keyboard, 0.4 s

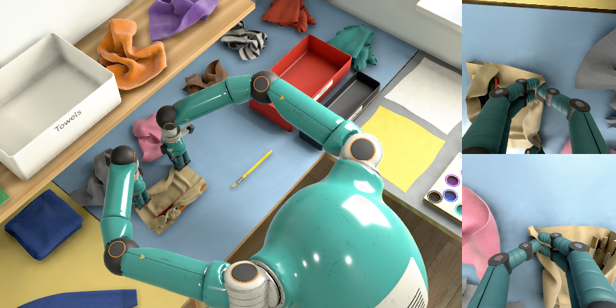R -234 1594 1075, 0 100 -1, 73 -1 -68, 0, tips 0 -5 143, 12 6 145, -12 6 145. L -348 1584 933, 0 100 0, -76 0 65, 0, tips 0 6 143, 12 -7 145, -12 -8 145. Base. Camera 1614, -3 82 57, 100 4 0

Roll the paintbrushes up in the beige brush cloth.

R> a2 w1 thumb 0 -15 7 index 0 13 5 middle 0 11 4 L> f1
